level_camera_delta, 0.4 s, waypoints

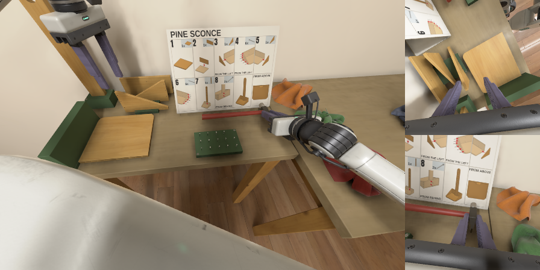R 258 372 396, -8 50 86, 99 -1 10, 20. L -293 234 412, 0 100 0, -24 0 -97, 60. Base. Head 20 52. Camera 415, 0 79 62, 100 0 0

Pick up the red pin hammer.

R504455453501492501480 L551523585498482476480 B500500500 E499500
